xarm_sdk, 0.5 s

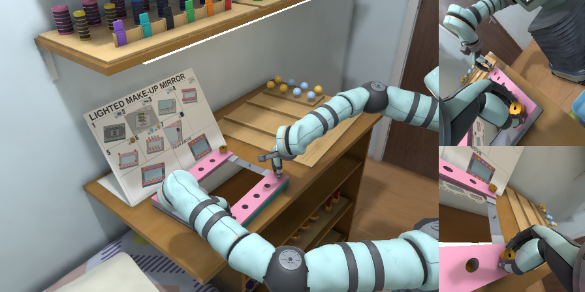R 611 41 51, 0 -1 -100, 65 -76 1, 22, tips 14 22 105, 18 56 105, 4 57 105. L 619 323 51, 0 -1 -100, 16 99 -1, 23, tips 13 -21 105, 18 -57 105, 3 -55 105. Base. Camera 180 838 754, 53 -64 -56, -79 -61 -5
right.set_servo_cartesian([611.0, 41.5, 51.1, 179.6, 0.1, 40.6])
right.set_gripper_position(233)
right.move_thumb(14.0, 21.7, 104.7)
right.move_index(18.2, 56.0, 105.1)
right.move_middle(4.1, 56.8, 105.4)
left.set_servo_cartesian([619.3, 323.3, 50.7, -179.4, 0.4, 171.0])
left.set_gripper_position(238)
left.move_thumb(12.8, -20.8, 104.8)
left.move_index(17.8, -56.9, 105.2)
left.move_middle(3.4, -55.1, 104.8)
base.move(0.0, 0.0, 0.0)

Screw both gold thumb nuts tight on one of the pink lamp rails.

right.set_servo_cartesian([608.2, 41.0, 50.8, 180.0, -0.1, 89.0])
right.set_gripper_position(322)
right.move_thumb(13.5, 17.9, 104.8)
right.move_index(17.6, 60.9, 105.1)
right.move_middle(4.1, 60.6, 105.3)
left.set_servo_cartesian([618.9, 322.5, 50.9, -180.2, -0.1, 223.4])
left.set_gripper_position(329)
left.move_thumb(13.2, -17.5, 104.9)
left.move_index(17.7, -61.0, 105.2)
left.move_middle(3.4, -60.7, 104.7)
